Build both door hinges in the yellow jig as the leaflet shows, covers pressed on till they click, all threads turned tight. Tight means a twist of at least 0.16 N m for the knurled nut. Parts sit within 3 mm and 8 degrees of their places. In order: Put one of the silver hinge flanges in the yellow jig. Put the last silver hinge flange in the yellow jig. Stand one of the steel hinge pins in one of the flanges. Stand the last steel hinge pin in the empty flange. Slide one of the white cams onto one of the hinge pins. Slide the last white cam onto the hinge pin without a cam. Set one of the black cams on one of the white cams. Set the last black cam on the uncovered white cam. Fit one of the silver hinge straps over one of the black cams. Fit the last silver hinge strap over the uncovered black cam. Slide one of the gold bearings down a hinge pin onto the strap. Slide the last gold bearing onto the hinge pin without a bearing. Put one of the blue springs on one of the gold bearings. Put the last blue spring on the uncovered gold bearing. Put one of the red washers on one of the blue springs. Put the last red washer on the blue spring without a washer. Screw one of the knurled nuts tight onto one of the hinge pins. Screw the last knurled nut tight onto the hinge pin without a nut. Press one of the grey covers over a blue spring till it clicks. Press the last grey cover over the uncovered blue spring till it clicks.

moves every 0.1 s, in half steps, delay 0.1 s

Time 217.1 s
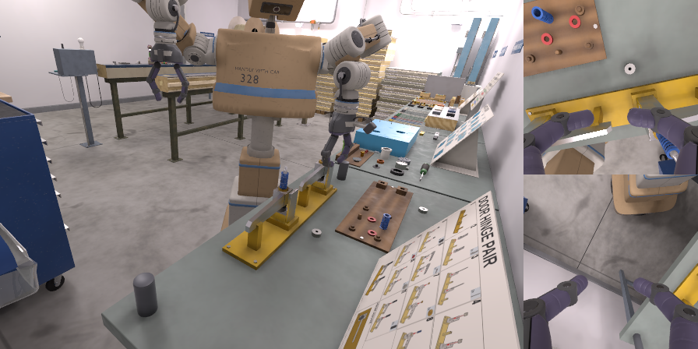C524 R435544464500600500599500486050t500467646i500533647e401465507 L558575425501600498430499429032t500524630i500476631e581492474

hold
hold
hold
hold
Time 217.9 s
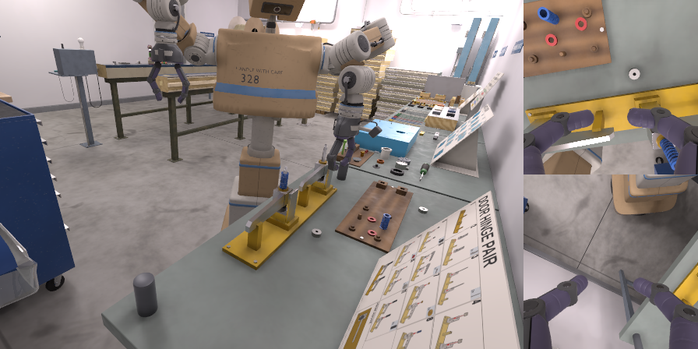C524 R435544464500600500599500486050t500467646i500533647e401465507 L562577425501600499435499424032t500524630i500476631e584493474

L577546505500450500500
L588554506500438500500
L594556504500428500500
L598558505500424500500
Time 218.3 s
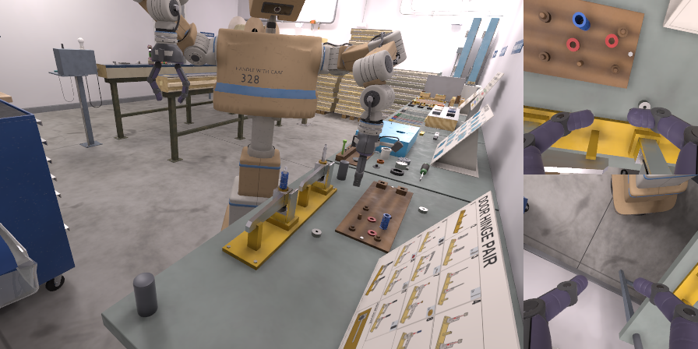C524 R435544464500600500599500486050t500467646i500533647e401465507 L579588425500600499469499405032t500524630i500476631e595500474

L594556504500430500500
L582550506500442500500
L571542505500456500500
L558534505500470500500
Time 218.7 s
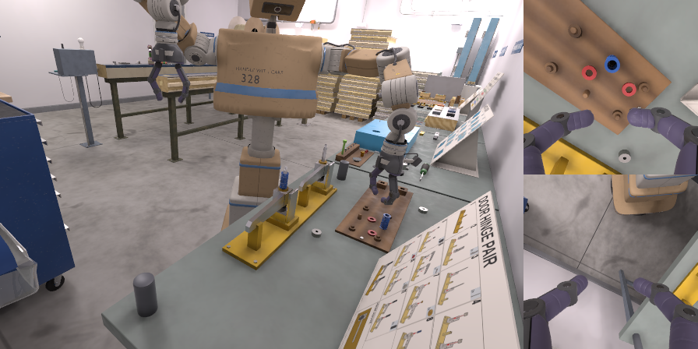C524 R435544464500600500599500486050t500467646i500533647e401465507 L597600425500600500516500401032t500524630i500476631e603509475

L539522504499484498500
L528514504
L516506503
L504500505498500501500
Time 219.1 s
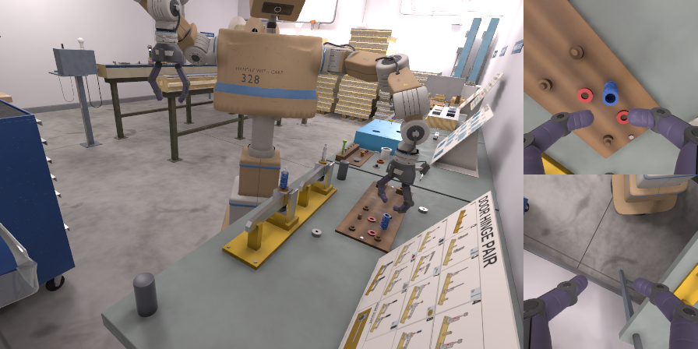C524 R435544464500600500599500486050t500467646i500533647e401465507 L606605425500600501526500404032t500524630i500476631e604515476

hold
L499496504
hold
hold
hold
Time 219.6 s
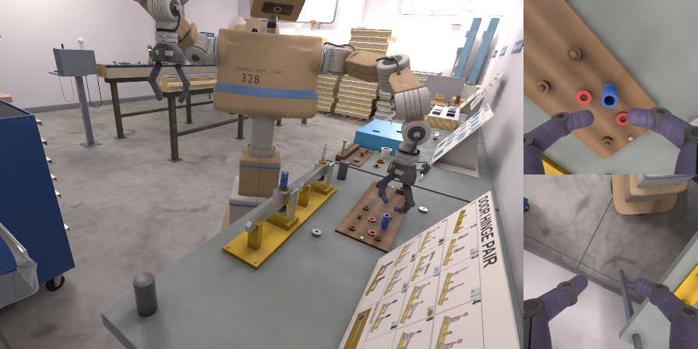C524 R435544464500600500599500486050t500467646i500533647e401465507 L606605425500600500526500404032t500524630i500476631e605515476

hold
L497496505
L495496506
hold
L497496505
hold
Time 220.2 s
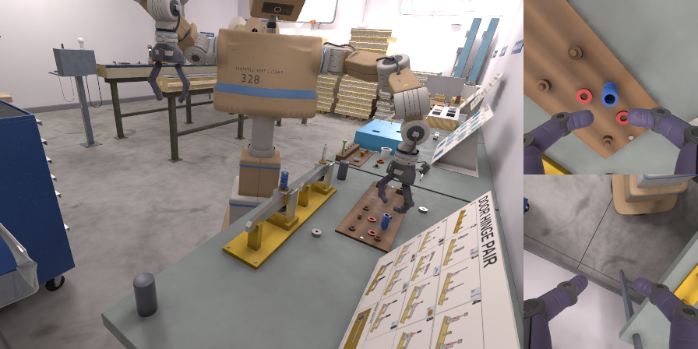C524 R435544464500600500599500486050t500467646i500533647e401465507 L605605425500600500526500404032t500524630i500476631e605515476

hold
L500508506
L498520507
L499530509
L500532506
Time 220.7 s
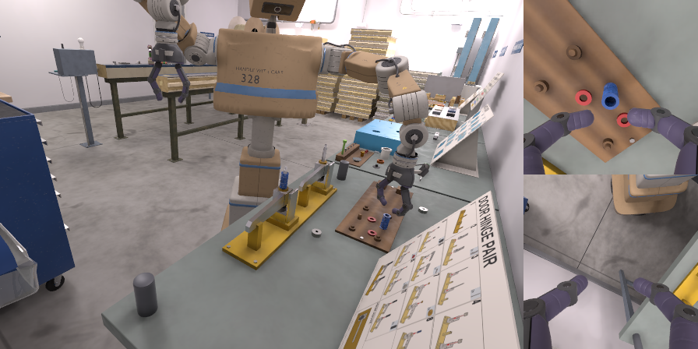C524 R435544464500600500599500486050t500467646i500533647e401465507 L605608425500600500526500404032t500524630i500476631e605516476

L500528506
L499522504
L499516504
L499510504
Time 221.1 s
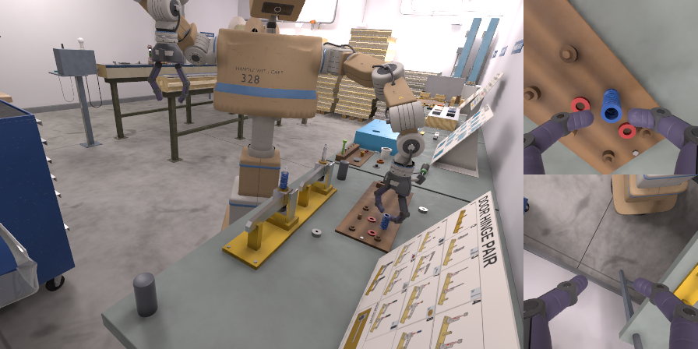C524 R435544464500600500599500486050t500467646i500533647e401465507 L605614425500600500526500404032t500524630i500476631e602521476

hold
hold
hold
Lt500488500i500512500
hold
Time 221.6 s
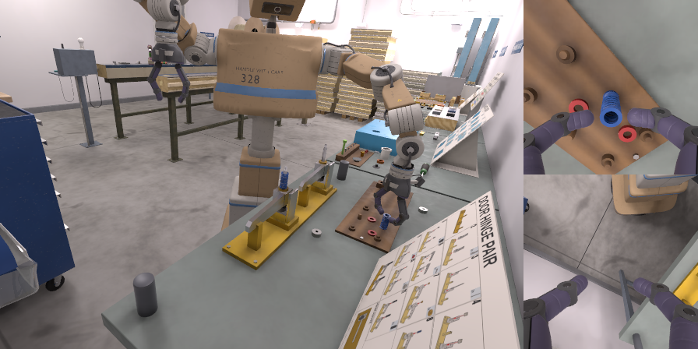C524 R435544464500600500599500486050t500467646i500533647e401465507 L605615425500600500526500404032t500524630i500476631e602522476

Lt500492501i500509500
Lt500502499i500501498
L500498506t500501498i500504496
Lt500498497i500506495
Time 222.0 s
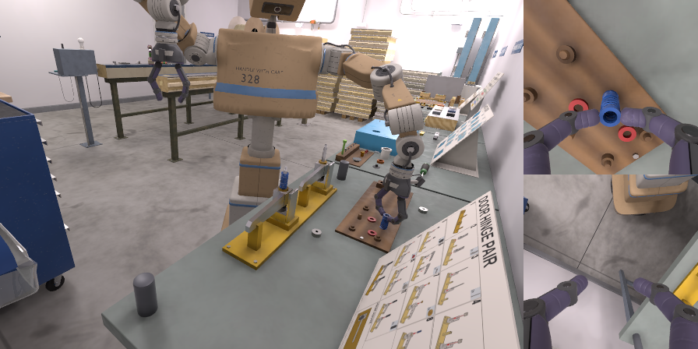C524 R435544464500600500599500486050t500467646i500533647e401465507 L605615425500600500526500404019t500518630i500483631e602522476

L500492506i500505497
L497478505t500495498i500506498
L497468505
L500464506
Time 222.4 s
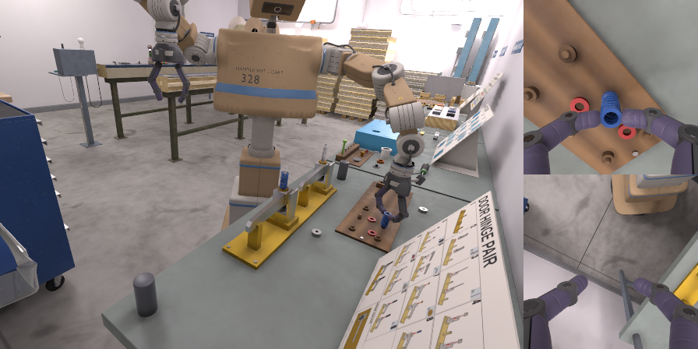C524 R435544464500600500599500486050t500467646i500533647e401465507 L605612425500600500526500404017t500517629i500484630e603520476

L500462506t500495498i500507497
L500456506
L495452512
L486452523502502499500
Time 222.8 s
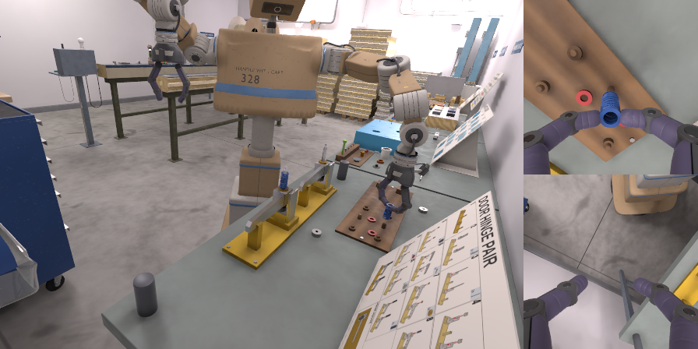C524 R435544464500600500599500486050t500467646i500533647e401465507 L605605425500600499526499404016t500516629i500484630e606516476

L474450538502506499500
L462444552500508500500e543454524
L452434566500512500500e540440527
L442430581503514501500e532436528
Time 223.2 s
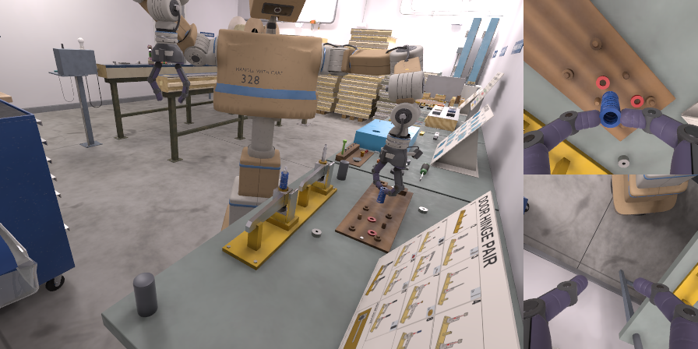C524 R435544464500600500599500486050t500467646i500533647e401466507 L598593435501600499521499402016t500516629i500484630e617504482

L431424587503518501500e519428526
L430428591503518501500e507434523
L431426593503520501500e497432522
L433428593504520501500e489436518
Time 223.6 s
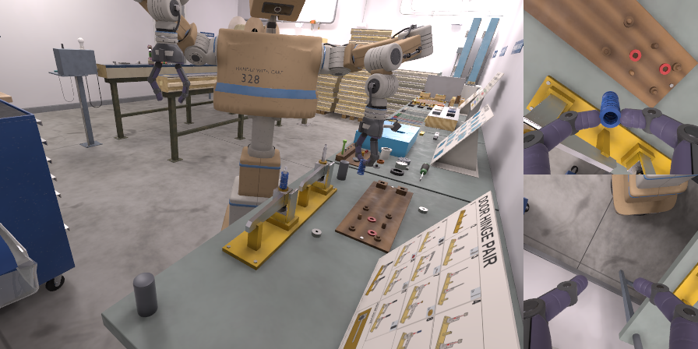C524 R435544464500600500599500486050t500467646i500533647e401465507 L585580450500600498510498400016t500516629i500484630e620493487

L429426594504520501500e478430517
L429426592504518501500e472432517
L435436586504514499500
L439448580504512499500
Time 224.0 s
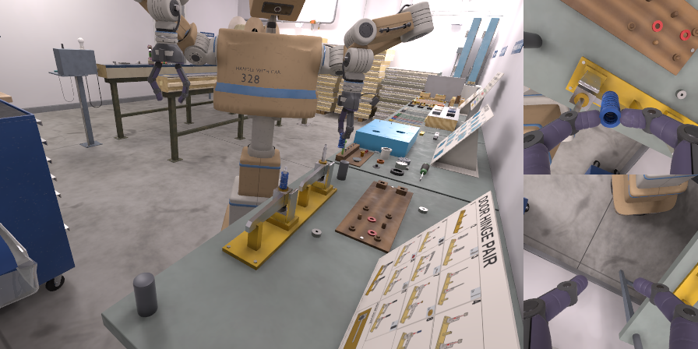C524 R435544464500600500599500486050t500467646i500533647e401465507 L571565469500600498496498400016t500516629i500484630e618478492

L448468569
L461488554
L472506538503502503500
L486520521
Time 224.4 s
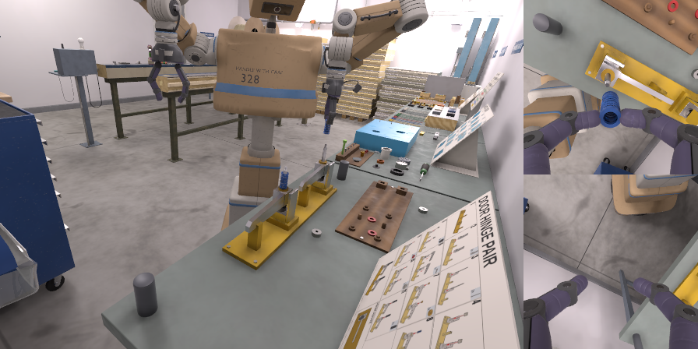C524 R435544464500600500599500486050t500467646i500533647e401465506 L562560482501600499492499400016t500516629i500484630e612472493

L495520510
hold
hold
L501498502
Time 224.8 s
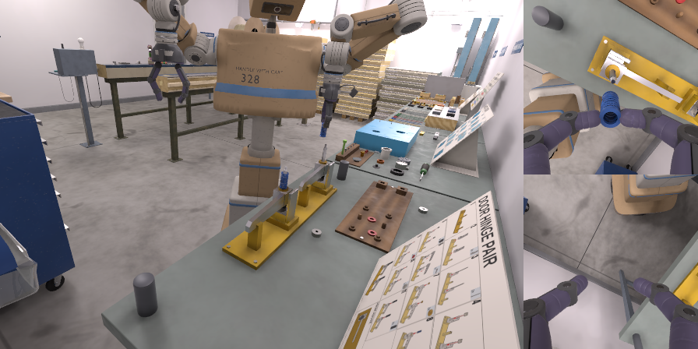C524 R435544464500600500599500486050t500467646i500533647e401465507 L561563483500600500491500400016t500516629i500484630e611473491

hold
L504500501
L512504498499500498500
L516508497
L516510497499500498500
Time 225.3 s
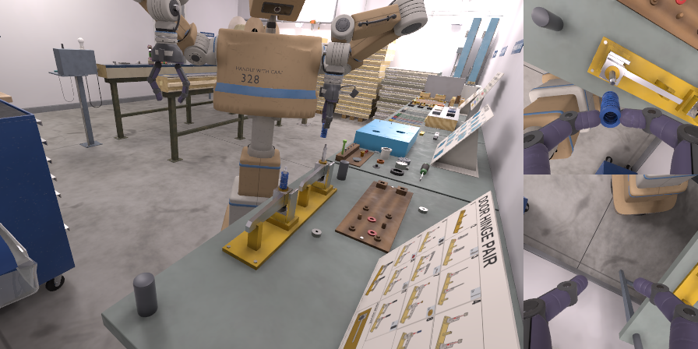C524 R435544464500600500599500486050t500467646i500533647e401465507 L562564483500600500491500400016t500516629i500484630e611474490

L514512498
L508514499497500499500
L504516501
L501516504
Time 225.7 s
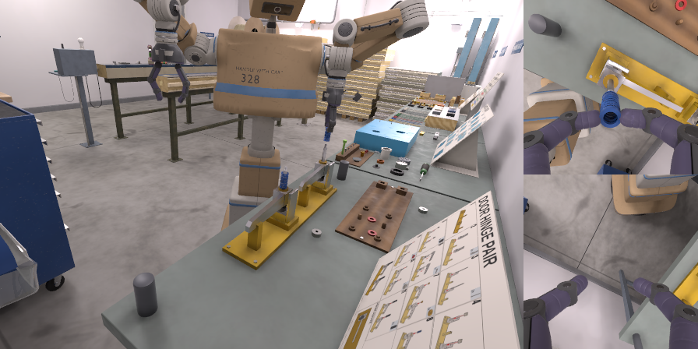C524 R435544464500600500599500486050t500467646i500533647e401465507 L564567482501600499491499400016t500516629i500484630e612476490

L501518502e493508492
L501520502
L501520502
L501522504
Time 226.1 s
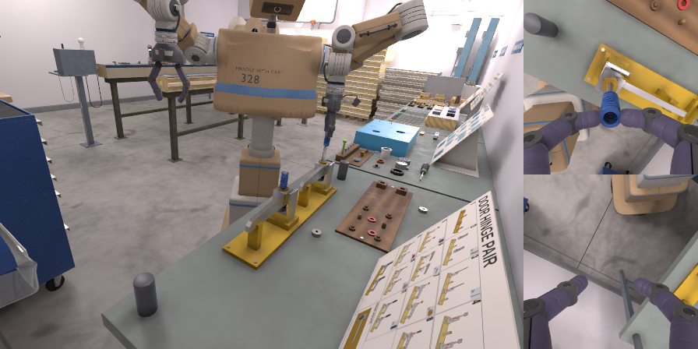C524 R435544464500600500599500486050t500467646i500533647e401465507 L564571482502600499491499400016t500516629i500484630e611478488

L501526504
L501532504
L499536503
L499538503
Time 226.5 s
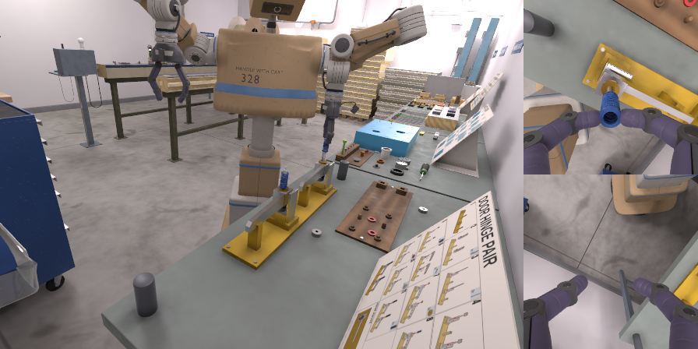C524 R435544464500600500599500486050t500467646i500533647e401465507 L565578482502600499491499400016t500516629i500484630e610482485

L499534504
L501526504i500507498
L501514504
L501504502
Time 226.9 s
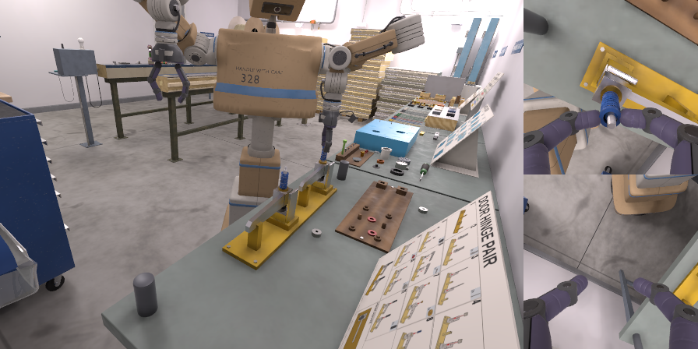C524 R435544464500600500599500486050t500467646i500533647e401465507 L564585482502600499491499400016t500516629i500484630e609488482

hold
hold
hold
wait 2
L502498499
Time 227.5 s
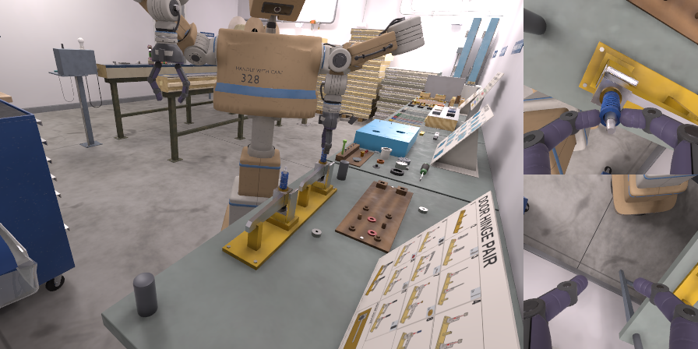C524 R435544464500600500599500486050t500467646i500533647e401465507 L564586482501600499491499400016t500516629i500483631e609489482

hold
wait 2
Lt500498499i500504499
Lt500500499i500501500
Lt500502500i500498500
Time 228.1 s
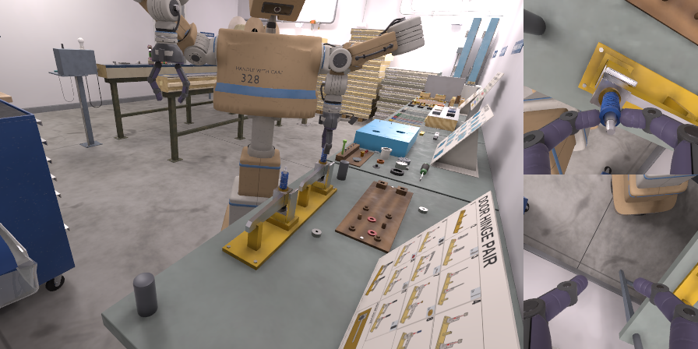C524 R435544464500600500599500486050t500467646i500533647e401465507 L565586482501600499491499400017t500517629i500483631e609489482

Lt500504500i500496500
Lt500509501i500490500
Lt500509501
Lt500506501i500494500
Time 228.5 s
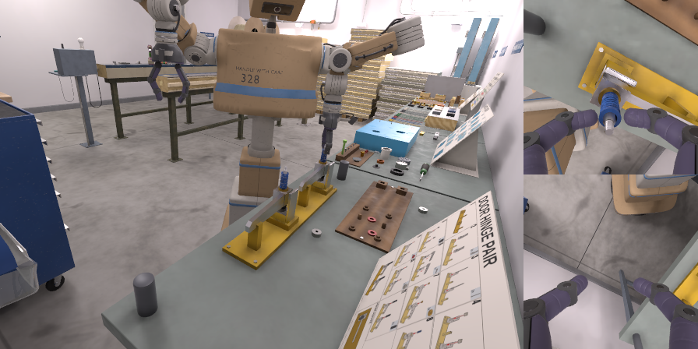C524 R435544464500600500599500486050t500467646i500533647e401465507 L565586482501600499491499400029t500523630i500478631e609489482

Lt500502500
hold
hold
L501490502
L501476502
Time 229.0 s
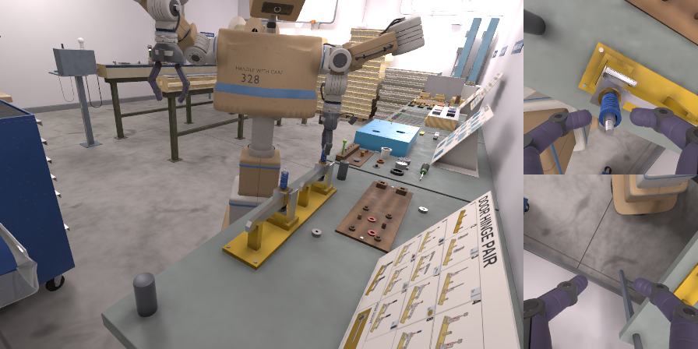C524 R435544464500600500599500486050t500467646i500533647e401465507 L565586482501600499491499400037t500527630i500474631e609489482

L501460502
L499444504e505458522
L501440502e508456525
L500444494e505464522
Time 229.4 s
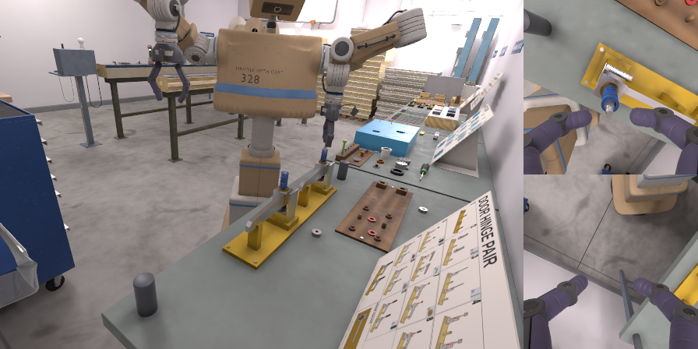C524 R435544464500600500599500486050t500467646i500533647e401465507 L565577482501600498491499400037t500527630i500474631e610483485

L500460481502492499500
L502480468502480499500
L504502453500466500500
L503520438498450501500
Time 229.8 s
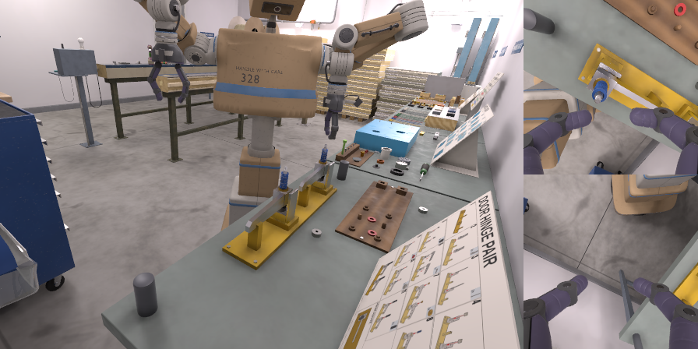C524 R435544464500600500599500486050t500467646i500533647e401465506 L565571476501600500501500400037t500527630i500474631e612478488

L503534432498436501500
L507542431498424501500
L511546436498418501500e484540476
L517548440496416499500e490540480
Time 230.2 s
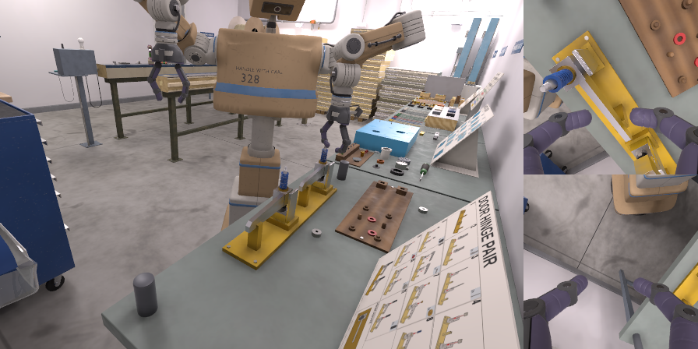C524 R435544464500600500599500486050t500467646i500533647e401465507 L566578462501600500547500412037t500527630i500474631e609485483

L527550445496412499500e495544483
L533548452496412501500
L539548456498410501500
L545550458498408501500
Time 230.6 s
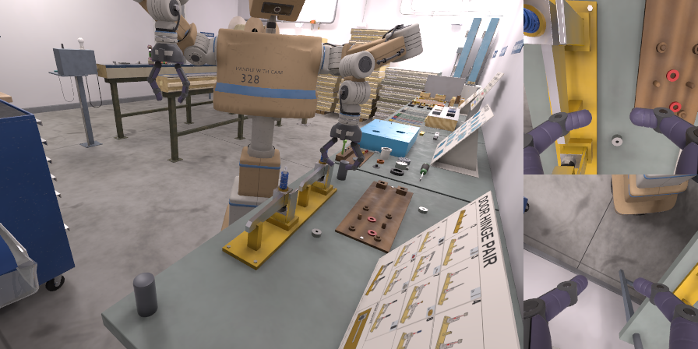C524 R435544464500600500599500486050t500467646i500533647e401465507 L571589450501600500590499457037t500527630i500474631e609493480

L551550463498408501500
L556552465496410501500
L563552467497412499500
L570554469497412499500e508544499
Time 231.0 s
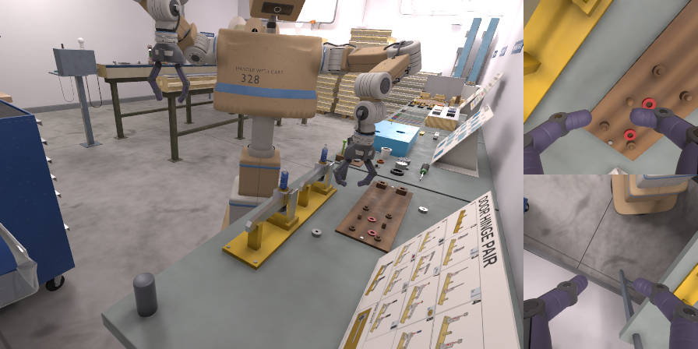C524 R435544464500600500599500486050t500467646i500533647e401465507 L582600442500600500598500522037t500527630i500474631e611504479

L567550474498424501500
L560544479498440501500
L550534484497460499500
L534522489497480499500
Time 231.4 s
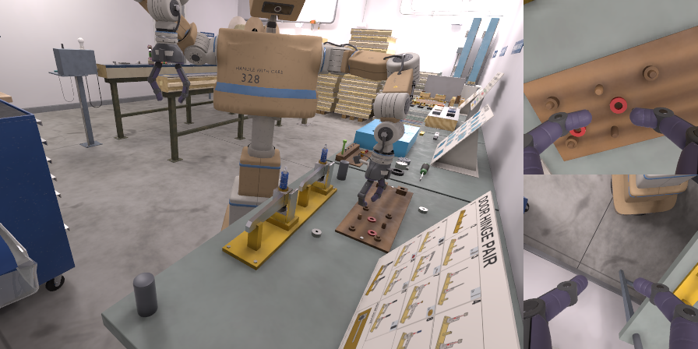C524 R435544464500600500599500486050t500467646i500533647e401465507 L596611436500600501574500567037t500527630i500474631e613513480

L520512496
L508504499
hold
hold
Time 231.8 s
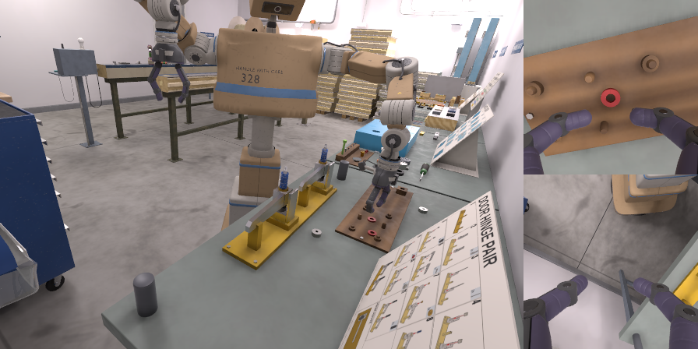C524 R435544464500600500599500486050t500467646i500533647e401465507 L600614434500600500571500571037t500527630i500474631e613516480

hold
hold
L499496504500498500500
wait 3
L499508503
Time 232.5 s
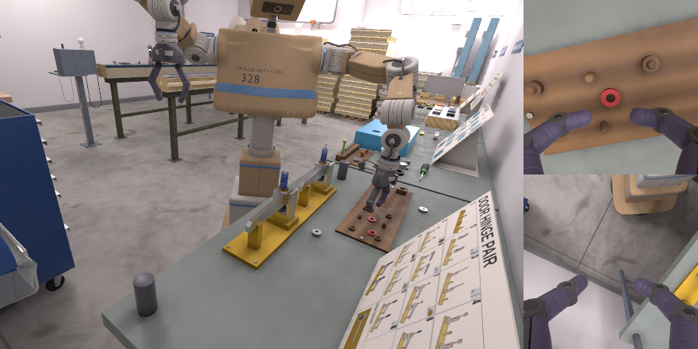C524 R435544464500600500599500486050t500467646i500533647e401465507 L600613435500600500570500571037t500527630i500474631e613516480

L499520503
L499528503
L499530503
L499528503
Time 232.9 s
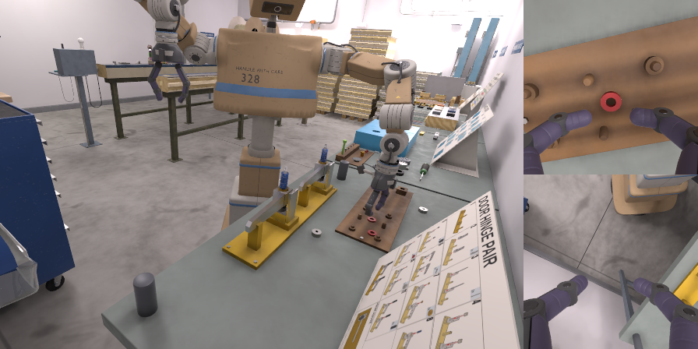C524 R435544464500600500599500486050t500467646i500533647e401465507 L600618435500600500570500571037t500527630i500474631e612519479

L499524504
L499516504
L499510503
hold
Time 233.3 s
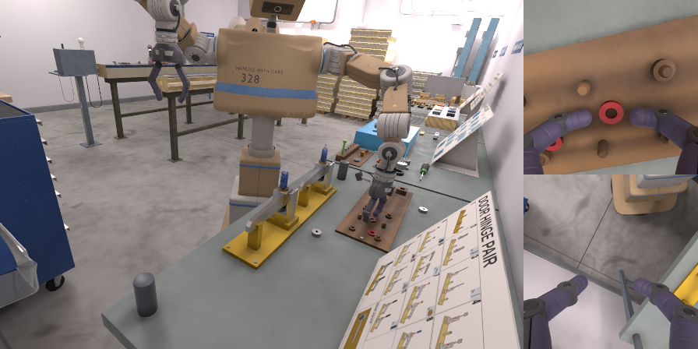C524 R435544464500600500599500486050t500467646i500533647e401465507 L600623435500600500570500571037t500527630i500474631e610523479

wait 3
L501498504
hold
hold
L499498503
hold
hold
Lt500487500i500512500
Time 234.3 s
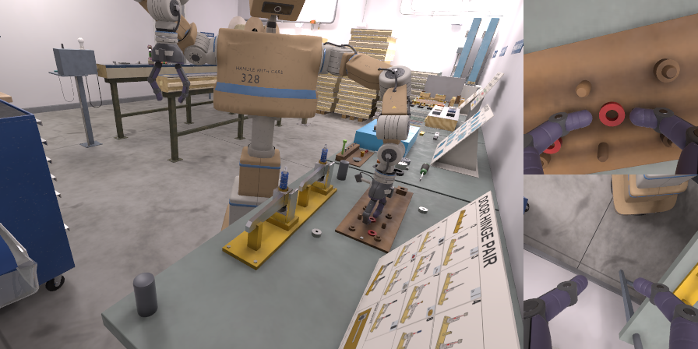C524 R435544464500600500599500486050t500467646i500533647e401465507 L600624434500600500570500571036t500527630i500474631e610523479

hold
Li500512500
Lt500502499i500501499
Lt500501498i500503497
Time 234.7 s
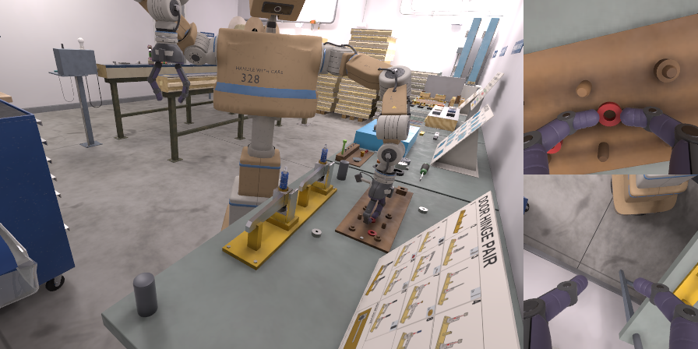C524 R435544464500600500599500486050t500467646i500533647e401465507 L599624434500600500570500571020t500518631i500481632e610523479

hold
Lt500496499i500505498
Lt500496499i500504499
hold
hold
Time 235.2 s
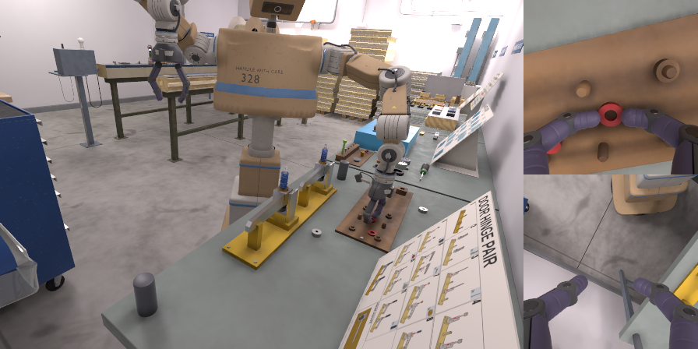C524 R435544464500600500599500486050t500467646i500533647e401465507 L599624434500600500570500571020t500518630i500482630e610523479

L499490503
L499484504
L501480504
L501476502
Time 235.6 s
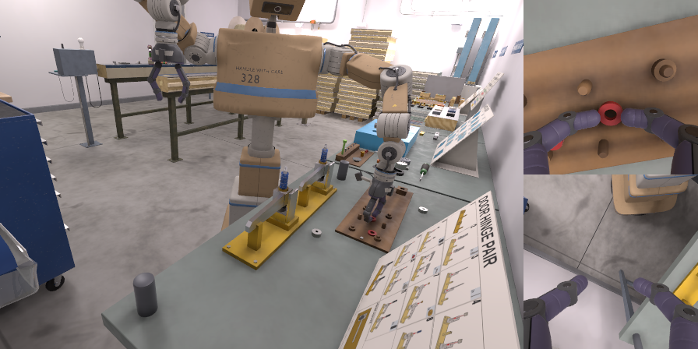C524 R435544464500600500599500486050t500467646i500533647e401465507 L599622435500600500570500571019t500518630i500482630e610522479

L499472503
L499468504
L498454507
L494442508500502500500
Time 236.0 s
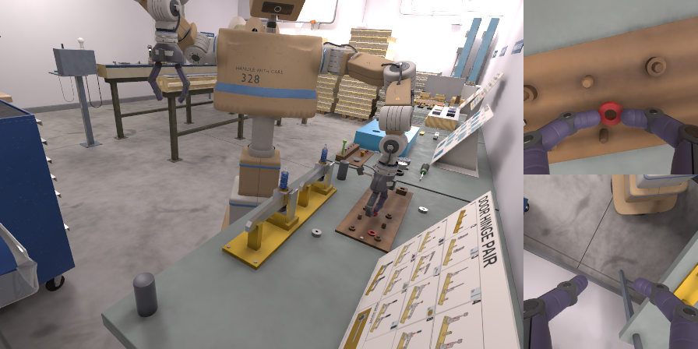C524 R435544464500600500599500486050t500467646i500533647e401465507 L599617435500600500570500571019t500518630i500482630e612519480

L487436519500508500500
L479438532500516500500
L468436546500524500500
L457436558502532499500
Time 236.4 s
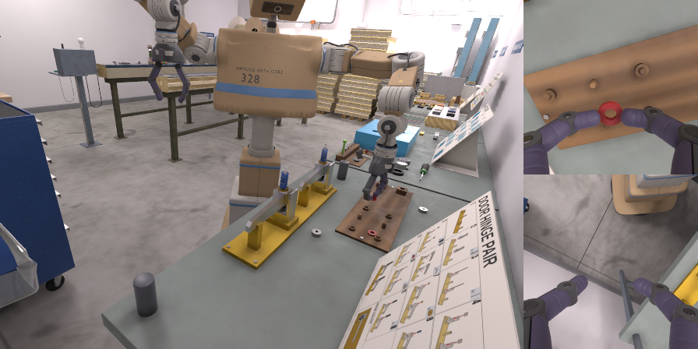C524 R435544464500600500599500486050t500467646i500533647e401465507 L596604439500600499576501565019t500518630i500482630e618511482

L446434568502542499500e510448512
L437432579503552501500e503440510
L432432589503558501500e496444508
L427432594502560499500e482434504
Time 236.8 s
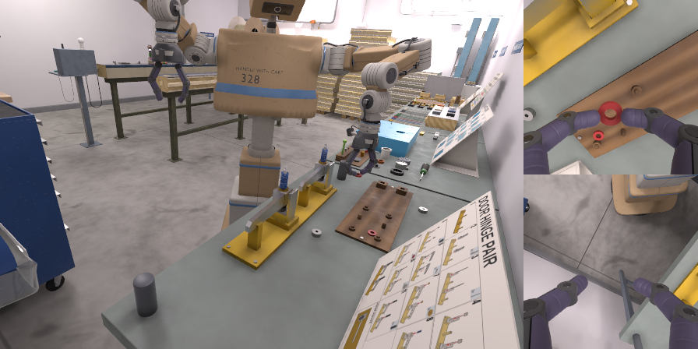C524 R435544464500600500599500486050t500467646i500533647e401465507 L585591453500600498592501538019t500518630i500482630e622501486

L429436592504556499500e473436500
L434440584504548501500e470446499
L445450572504536501500
L454458561503526501500
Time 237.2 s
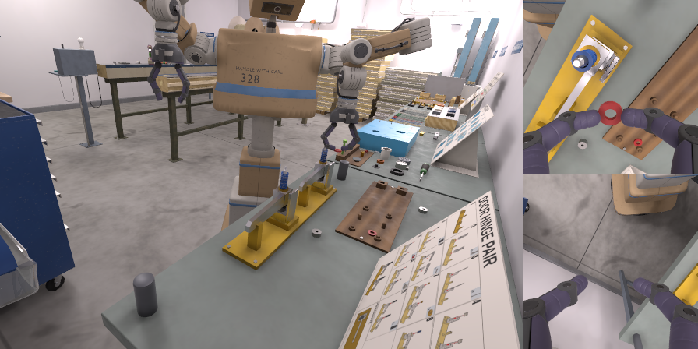C524 R435544464500600500599500486050t500467646i500533647e401465506 L569577473500600498600500499019t500518630i500482630e617486487

L466468546503516501500
L477478533
L487488519502502499500
hold
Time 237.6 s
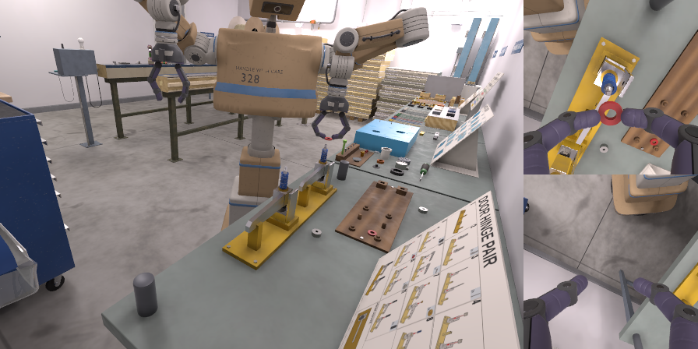C524 R435544464500600500599500486050t500467646i500533647e401465506 L564572479500600499600500492019t500518630i500482630e614483487

hold
hold
hold
hold
L501504510503500501500
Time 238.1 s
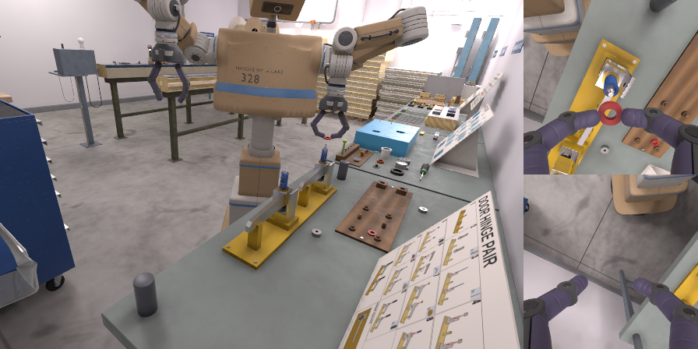C524 R435544464500600500599500486050t500467646i500533647e401465506 L564572480500600499600500491019t500518630i500482630e613482486

L503510516503500503500
L505516515
L503518510
L502520506502500499500
